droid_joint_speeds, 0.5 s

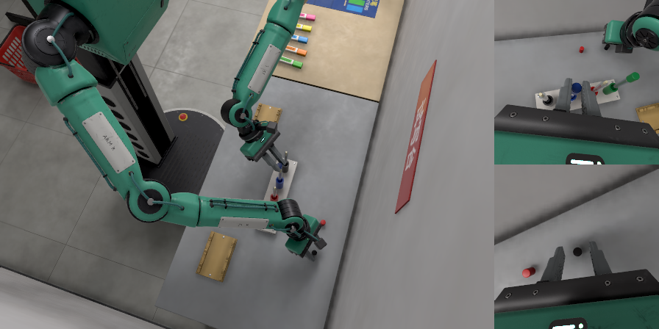R joints 56 29 -80 55 43 -46 -130, 787 -296 896, 50 -7 -86, -13 -99 1, 40. L joints 77 1 -113 91 27 -69 -78, 594 -136 1033, 69 -16 -71, -22 -98 0, 16. Torso joints 865. Base. Camera 758 -579 2142, -21 34 -92, 90 43 -4

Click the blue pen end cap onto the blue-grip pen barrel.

[-0.03, -0.09, 0.00, -0.19, 0.02, 0.10, -0.07, 0.64, -0.06, -0.02, -0.03, -0.09, -0.04, 0.06, 0.00, 1.00, 0.000, 0.000, 0.000, 0.000]
